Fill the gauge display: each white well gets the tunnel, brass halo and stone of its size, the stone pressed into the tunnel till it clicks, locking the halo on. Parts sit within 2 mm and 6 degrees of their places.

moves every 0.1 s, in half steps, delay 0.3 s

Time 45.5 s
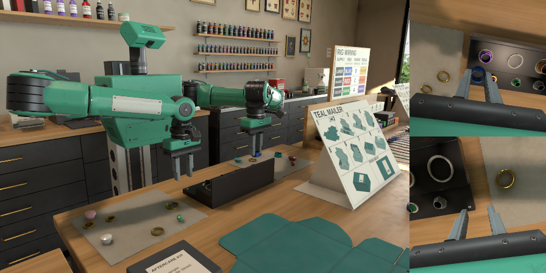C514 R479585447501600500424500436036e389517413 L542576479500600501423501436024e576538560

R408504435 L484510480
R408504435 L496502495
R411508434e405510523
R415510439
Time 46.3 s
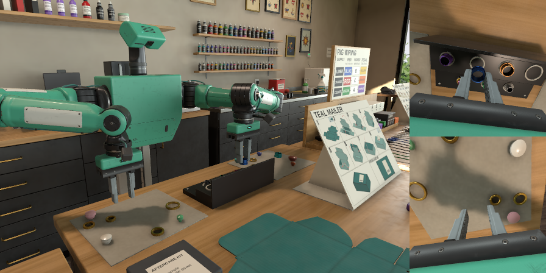C514 R441588419501600500424500436036e346522420 L532577466500600500423500436024e571539548

hold
hold
hold
hold
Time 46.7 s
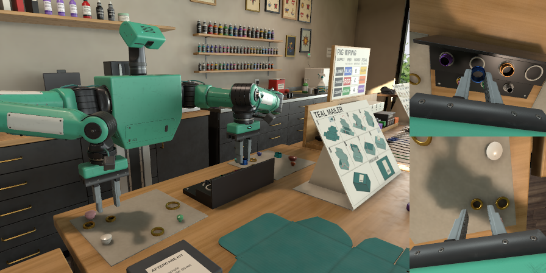C514 R436591415500600500423500436036e343524421 L532577466500600500423500436024e571539548

R503496504
R504496505 L502498505
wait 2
R500498504 L501498503
hold
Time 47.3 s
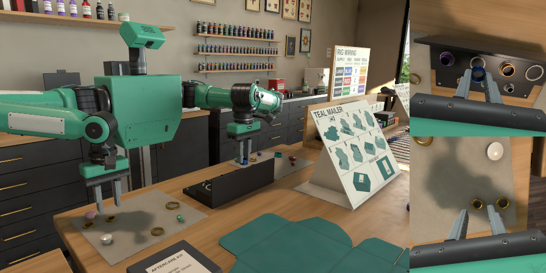C514 R437591415500600500423500436036e344523420 L532577467500600500423500436024e572539549

R501508503 L501508503
R499528502 L499526502
R499542502 L499538502
R501538503 L499536502e499516502
R501526503 L501528503e498508499
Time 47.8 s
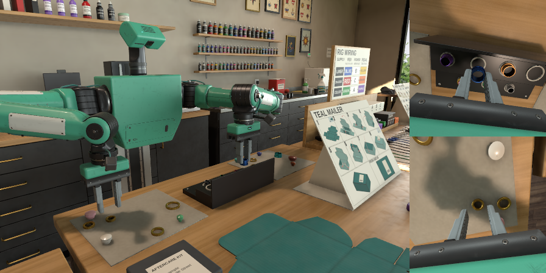C514 R437593416500600500423500436036e344524420 L532580467500600500423500436024e572540549

L501520503
L501514503
L501508503
L501506503
